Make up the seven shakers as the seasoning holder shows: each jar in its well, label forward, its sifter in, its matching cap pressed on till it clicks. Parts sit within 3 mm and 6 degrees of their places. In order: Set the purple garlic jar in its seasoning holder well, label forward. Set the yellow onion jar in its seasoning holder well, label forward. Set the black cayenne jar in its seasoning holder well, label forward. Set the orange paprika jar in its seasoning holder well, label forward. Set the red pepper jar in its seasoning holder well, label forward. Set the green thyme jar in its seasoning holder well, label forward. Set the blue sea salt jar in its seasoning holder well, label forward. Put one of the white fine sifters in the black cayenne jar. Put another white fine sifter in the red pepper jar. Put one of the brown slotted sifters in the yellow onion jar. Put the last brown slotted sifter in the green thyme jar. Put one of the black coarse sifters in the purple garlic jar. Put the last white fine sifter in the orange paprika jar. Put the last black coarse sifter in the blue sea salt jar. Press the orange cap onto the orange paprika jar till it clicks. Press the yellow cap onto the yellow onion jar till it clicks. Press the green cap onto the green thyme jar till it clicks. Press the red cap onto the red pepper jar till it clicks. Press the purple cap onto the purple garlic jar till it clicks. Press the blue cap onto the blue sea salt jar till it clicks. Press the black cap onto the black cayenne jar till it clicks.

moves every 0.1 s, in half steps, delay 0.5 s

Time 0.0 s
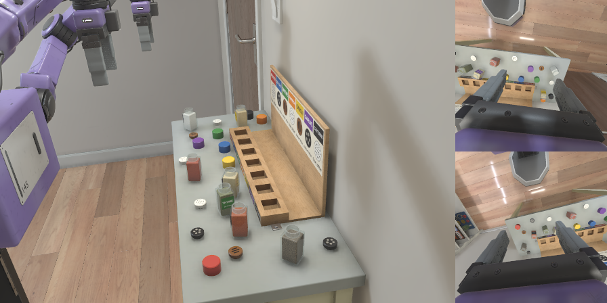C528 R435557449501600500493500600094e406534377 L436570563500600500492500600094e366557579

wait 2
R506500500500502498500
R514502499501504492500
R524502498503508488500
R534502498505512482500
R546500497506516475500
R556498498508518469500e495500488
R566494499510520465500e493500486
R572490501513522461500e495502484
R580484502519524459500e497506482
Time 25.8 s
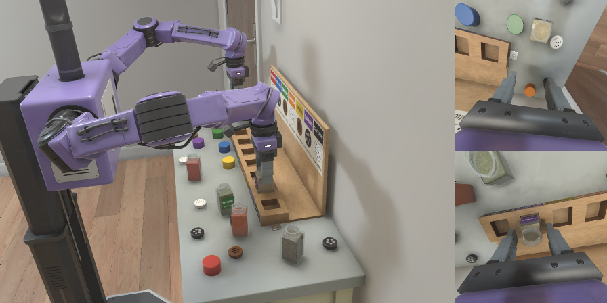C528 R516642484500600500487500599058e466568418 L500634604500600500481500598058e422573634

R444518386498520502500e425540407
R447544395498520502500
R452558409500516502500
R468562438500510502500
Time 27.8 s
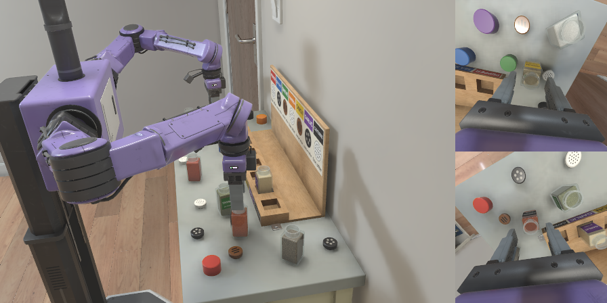C528 R497637448500600500508500600058e439575388 L481644600500600500481500598058e408579641

L500500500500500500460
L500500500500500500460
L500500500500500500460
L500500500500500500490
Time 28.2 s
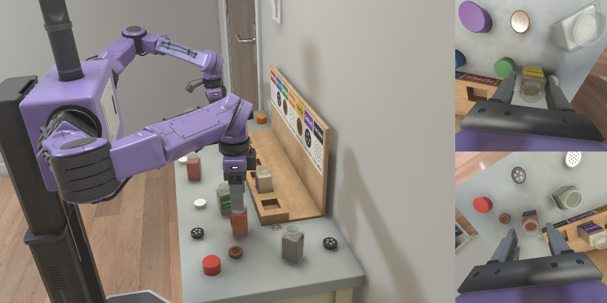C528 R498637448500600500508500600058e439575388 L481652600500600500481500598058e409581641

L500496500500500500490
L500480500500500500490
L500460498
L503440488e500488498
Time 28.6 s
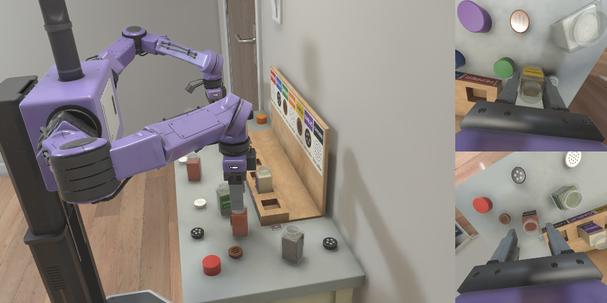C528 R498637448500600500508500600058e439575388 L481652601500600500481500598045e409581641

L508432471
L518434443
L528442418500502500500
L535454397
L536466389e578452446
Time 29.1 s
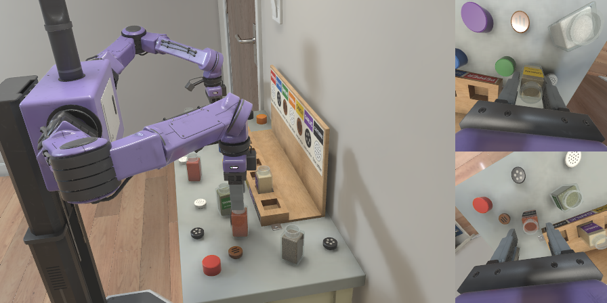C528 R498637448500600500508500600058e439575388 L481649601500600500481500598045e409580641

L536474387e580460440
L536482387498502500500e578466434
L538484385e577468426
L538490385498502498500e573472421
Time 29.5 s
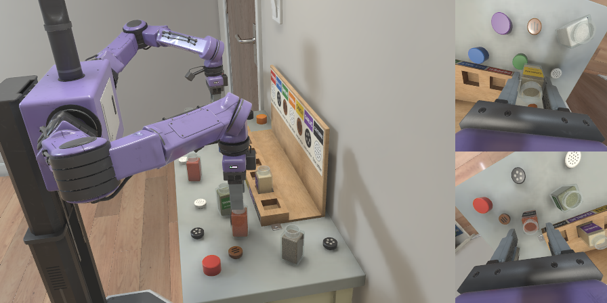C528 R497637448500600500508500600058e439575388 L484637592500600500482500598045e414574638

L538492383500502498500e570480417
L538494385e566486413
L538496385498502498500e562494409
L538498385498502498500e557498404
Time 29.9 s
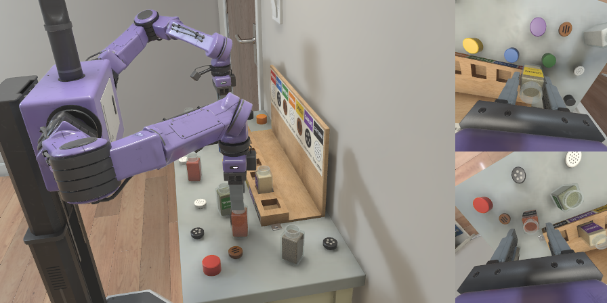C528 R498637448500600500508500600058e439575388 L490632571499600501483499598045e429565627

L538502385e553506400
L538504385500502498500e549510396
L540508385e543518393
L540510385498502498500e536524391
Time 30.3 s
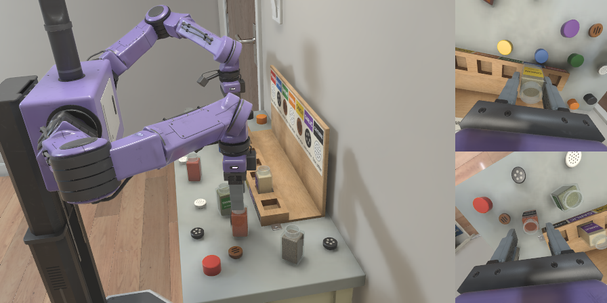C528 R498637448500600500508500600058e439575388 L497630550499600501484499599045e442561612

L538516391498502498500e530532392
L535520399e523538396
L527524422
L518524449
